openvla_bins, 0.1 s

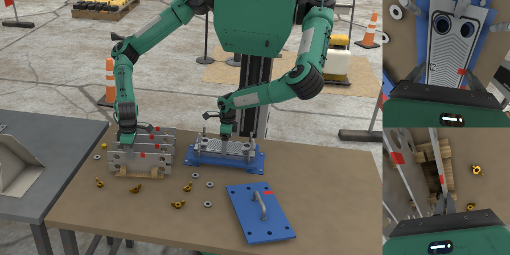R -247 114 1568, -1 85 52, -7 52 -85, 5. L 149 75 1678, -1 85 53, 19 -52 83, 99. Base. Camera 1879, 1 -85 -53

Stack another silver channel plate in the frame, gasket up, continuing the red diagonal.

128 126 127 128 128 128 0 129 128 128 128 128 128 255 128 128 128
